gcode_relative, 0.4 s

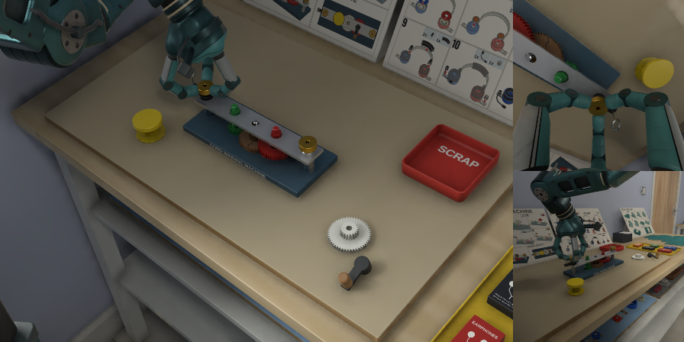R 491 -165 76, 1 0 -100, 47 88 0, 21, tips 0 -20 135, 16 9 135, -16 9 135. Base. Camera -441 -454 894, 67 16 -72, 13 -99 -9

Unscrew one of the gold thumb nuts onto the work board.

G91 G1 X-0.4 Y-0.3 Z0.7 A-0.2 B0.5 C21.9 S20.0
M100 (thumb) 0.0 -11.1 5.6
M100 (index) 13.0 7.0 8.5
M100 (middle) -14.0 7.0 8.5
